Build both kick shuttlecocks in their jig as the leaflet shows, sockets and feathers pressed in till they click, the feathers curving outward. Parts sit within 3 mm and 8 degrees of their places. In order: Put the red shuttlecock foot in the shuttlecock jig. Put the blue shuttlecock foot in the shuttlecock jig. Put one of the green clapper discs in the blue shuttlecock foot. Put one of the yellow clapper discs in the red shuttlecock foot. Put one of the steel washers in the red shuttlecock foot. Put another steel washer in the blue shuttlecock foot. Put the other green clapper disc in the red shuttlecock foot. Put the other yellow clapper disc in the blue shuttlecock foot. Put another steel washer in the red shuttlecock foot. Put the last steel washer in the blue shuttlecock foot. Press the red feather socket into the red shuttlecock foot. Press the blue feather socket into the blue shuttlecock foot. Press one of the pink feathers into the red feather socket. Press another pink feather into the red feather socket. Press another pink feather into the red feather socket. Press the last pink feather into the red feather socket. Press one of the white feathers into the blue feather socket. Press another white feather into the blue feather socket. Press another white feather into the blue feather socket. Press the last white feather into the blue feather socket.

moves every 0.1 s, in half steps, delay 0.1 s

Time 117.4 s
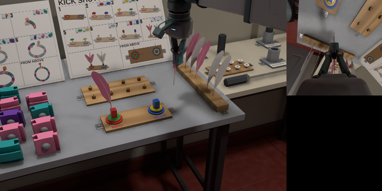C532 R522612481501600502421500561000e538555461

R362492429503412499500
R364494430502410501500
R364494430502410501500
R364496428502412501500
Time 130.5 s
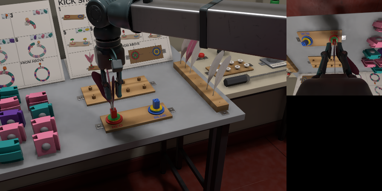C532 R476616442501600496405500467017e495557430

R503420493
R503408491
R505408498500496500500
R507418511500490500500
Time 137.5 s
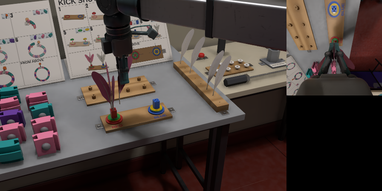C532 R482612450504600501533500406000e500553435

hold
hold
hold
hold
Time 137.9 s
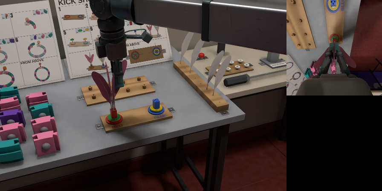C532 R479613449504600501533500406000e497555433

R501502498500502500500
R501504498
R501510498
R498516499
R500522500
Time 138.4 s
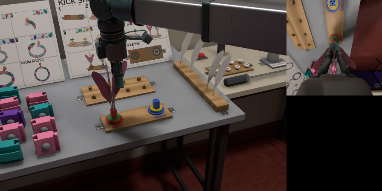C532 R479614449504600501532500405000e497556433

R500526500
R500524500
R500520500
hold
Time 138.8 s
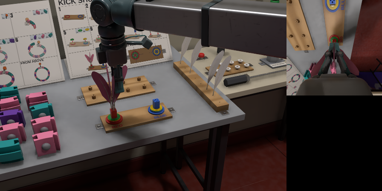C532 R479617449503600501532500405000e497559433

hold
R500504500
R500500500
R500498500
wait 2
R500500500500500500511
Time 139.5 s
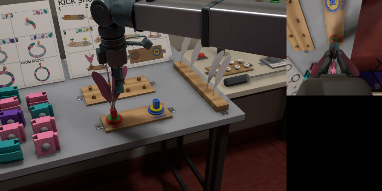C532 R479618449504600501532500405000e497559433

hold
hold
hold
hold
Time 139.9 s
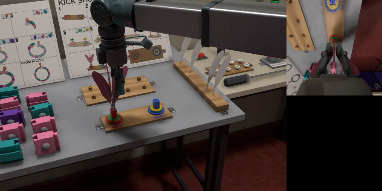C532 R479618449504600501532500405017e497559433

hold
R506500502
R517500506
R539500515
R564500522
R591498530
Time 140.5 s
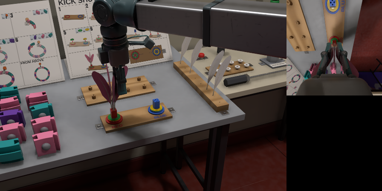C532 R481618450503600501532500405017e499559434

R612496537
R630492542
R641490546499500502500
R648492549
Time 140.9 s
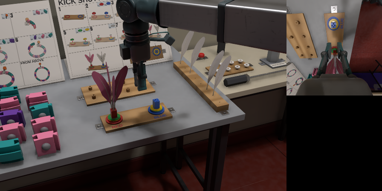C532 R497617455503600501532500405017e514558438

R650500549499500502500
R652512550499500502500
R650524549499500502500
R648532549499500502500
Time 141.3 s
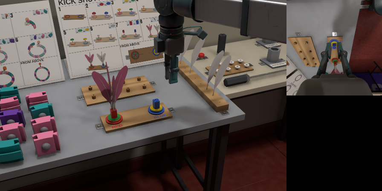C532 R524617464501600500532500405017e541559445

R645536547
R635532544
R620526538500500500500
R597516532
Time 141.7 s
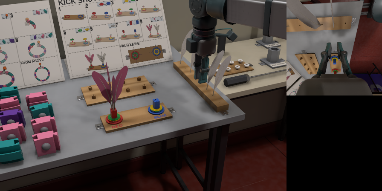C532 R546622471500600500532500405017e561563451

R568510523
R542506513
hold
R507502503
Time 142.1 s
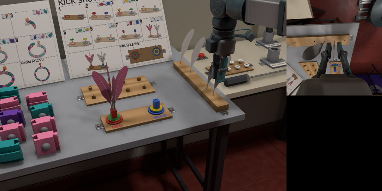C532 R557624475500600500532500405017e569564453

hold
hold
hold
R500500500500500500483
hold
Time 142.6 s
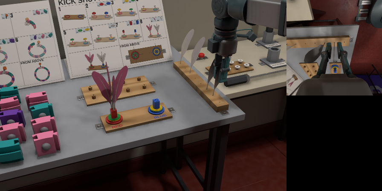C532 R558624475500600500532500405017e569564453

hold
hold
hold
hold
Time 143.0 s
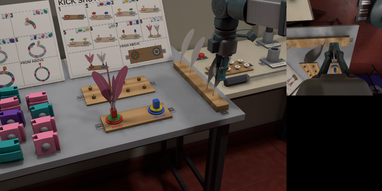C532 R558624475500600500532500405000e569564453

hold
hold
R500496500
R500476500
R500458500
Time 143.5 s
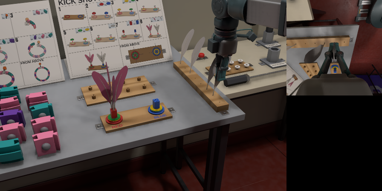C532 R558624475500600500532500405000e569564453

R500458500
hold
hold
hold
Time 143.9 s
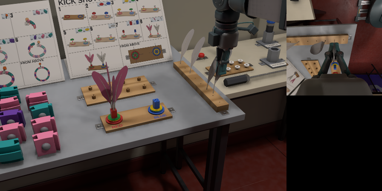C532 R558618475500600500532500405000e569559453

hold
R494492498500506500500
R487486495500518500500
R470480489500548500500
R452478484500576500500
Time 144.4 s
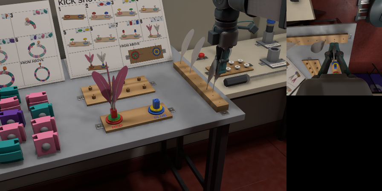C532 R557617475500600500530500404000e568558453

R435480480500604500500
R425482477499620497500
R420486474499630497500
R418488474498634499500
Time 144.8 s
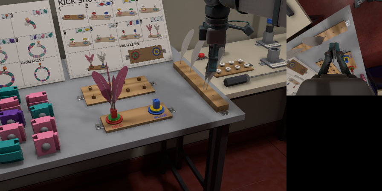C532 R547614472501600500473500404000e558555450

R416488473498636499500
R417488471498636499500
R417488471498636499500
R414490472498636499500
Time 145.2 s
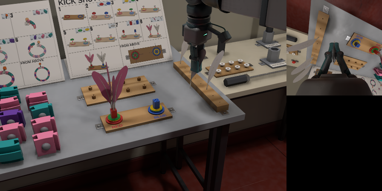C532 R534612467501600498416500446000e546554448

R416492473497636501500
R414494472497636501500
R416494473499636502500
R416494473499636502500
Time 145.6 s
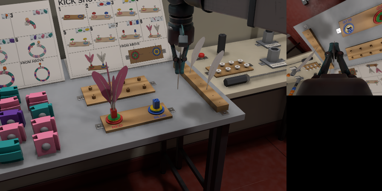C532 R522611464500600497400500508000e538553446

R416496473499634502500
R418498474497630501500
R430506476497612501500
R445512482497590501500
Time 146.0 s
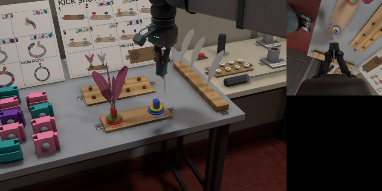C532 R509610459497600498431500573000e527552442

R464518489499558502500
R481518495500532500500
hold
R498506499
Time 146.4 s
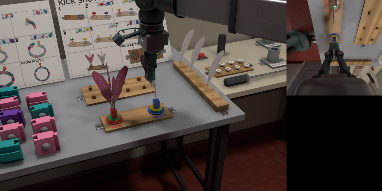C532 R501613457496600498466500594000e521555440

R500502500500502500500
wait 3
R499502497
R499504497
R499510497
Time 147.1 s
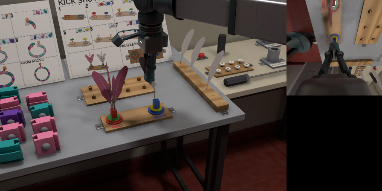C532 R501613457496600498467500594000e521555440

R500514500
R500520500
R500524500
R500524500
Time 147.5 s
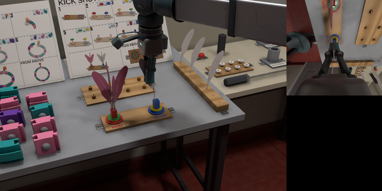C532 R501615457496600498467500594000e521557440

R500520500
R500512500
hold
R500504500
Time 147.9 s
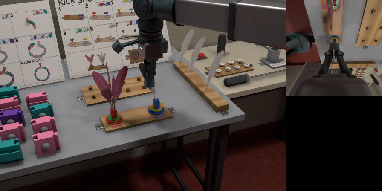C532 R501618457496600499467500594000e521559440

R500500500
R500498500
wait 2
R500498500500500500511
hold
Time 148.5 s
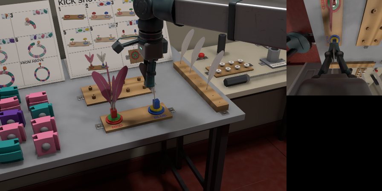C532 R501618457496600498467500594000e521559440

hold
hold
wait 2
R504500501
R515500506
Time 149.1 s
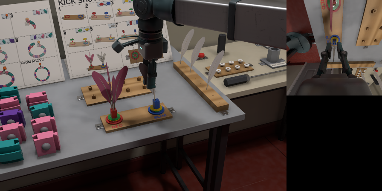C532 R501617457496600498467500594017e521559440

R534500513
R556500521
R577498533
R594494546
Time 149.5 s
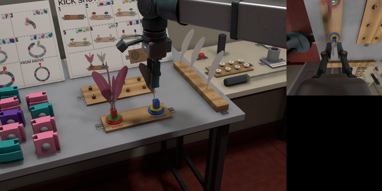C532 R505617458496600498467500594017e525559441

R606494559501500498500
R613496568501500496500
R618506574
R617520575502500494500
